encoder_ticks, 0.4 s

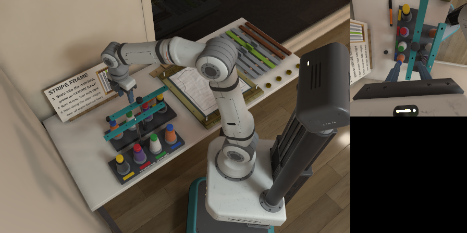R joints 18 13 100 0 68 105, 515 -151 1090, -1 0 -100, -83 56 1, 48. Torso joints 469. Base. Camera 213 562 1998, 9 -57 -82, -99 -10 -4
2256,2193,3184,2047,2820,3248,48,469,0,0,2048

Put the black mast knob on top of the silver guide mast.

2259,2352,3057,2046,2786,3112,48,469,0,0,2048
